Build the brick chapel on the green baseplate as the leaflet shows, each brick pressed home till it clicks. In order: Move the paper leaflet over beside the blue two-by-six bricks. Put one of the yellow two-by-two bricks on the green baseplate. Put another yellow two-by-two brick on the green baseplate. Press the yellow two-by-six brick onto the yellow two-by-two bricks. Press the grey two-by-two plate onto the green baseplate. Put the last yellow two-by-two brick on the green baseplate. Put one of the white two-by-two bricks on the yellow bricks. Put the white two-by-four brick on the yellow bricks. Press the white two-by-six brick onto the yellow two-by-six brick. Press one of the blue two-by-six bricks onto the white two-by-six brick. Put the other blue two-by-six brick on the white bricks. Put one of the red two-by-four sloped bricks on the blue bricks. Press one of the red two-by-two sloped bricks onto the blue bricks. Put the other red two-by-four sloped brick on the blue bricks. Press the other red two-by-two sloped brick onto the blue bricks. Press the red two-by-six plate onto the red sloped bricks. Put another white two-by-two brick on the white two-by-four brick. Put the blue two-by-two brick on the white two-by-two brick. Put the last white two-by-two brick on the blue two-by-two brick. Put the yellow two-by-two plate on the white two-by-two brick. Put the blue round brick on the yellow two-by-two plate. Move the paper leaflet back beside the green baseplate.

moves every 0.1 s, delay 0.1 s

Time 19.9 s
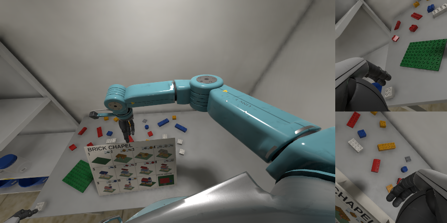C547 R460613325504587450493550586050t515514624i521579625m504580625e533551321 L375647252500600500553500415096t515512623i521394624m504394625e418588167 E485547

E601506
E567504
hold
hold
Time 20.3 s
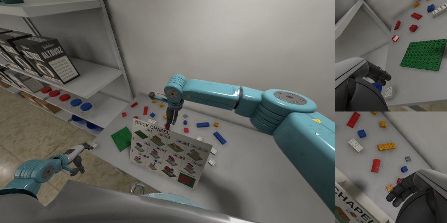C549 R505612333481587454533550580050t515514624i521579625m504580625e569551297 L397646306500600500509500400096t515512623i521394624m504394625e397587211 E512548

hold
hold
hold
hold
R498510493
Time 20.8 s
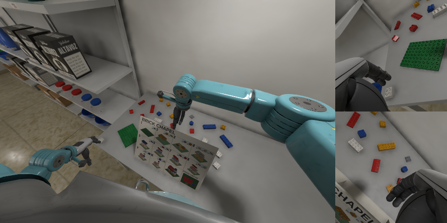C549 R510612333479587455536550579050t515514624i521579625m504580625e572551294 L400646311500600500505500400096t515512623i521394624m504394625e396587216 E514549

R496519485
R495525483
R494526485
R495523488
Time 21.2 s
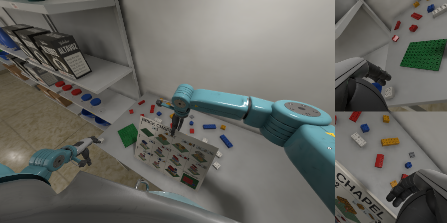C549 R508620327479587455537550579050t515514624i521579625m504580625e573554293 L400646311500600500505500400096t515512623i521394624m504394625e396587216 E514549

R496517491
R498509496
hold
R500500500
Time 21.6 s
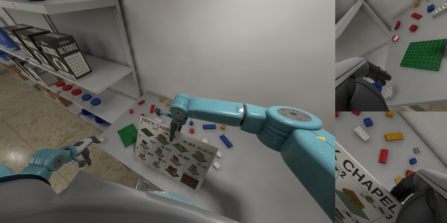C549 R507626324479587455536550579050t515514624i521579625m504580625e572558292 L400646311500600500505500400096t515512623i521394624m504394625e396587216 E514549

hold
Rt500503500i500497500m500498500
Rt500505500i500495500m500495500
hold
Rt500504500i500495500m500496500
Rt500504500i500496500m500496500
Ri500496500m500496500
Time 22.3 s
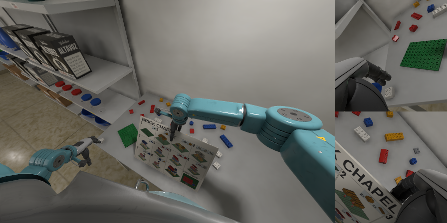C549 R507626324479587455536550579040t515519624i521574625m504575625e572559292 L400646311500600500505500400096t515512623i521394624m504394625e396587216 E514549

Rt500503500i500496500m500496500
Rt500503500i500496500m500496500
Rt500503500i500496500m500496500
Rt499504500i500496500m500496500
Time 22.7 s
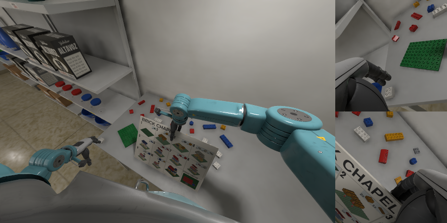C549 R507626324479587455536550579031t516523624i521568625m504569625e572558292 L400646311500600500505500400096t515512623i521394624m504394625e396587216 E514549

Ri500496500m500496500
Rt500504500i500496500m500496500
Rt500504500i500496500m500496500
Rt500504500i500496500m500496500
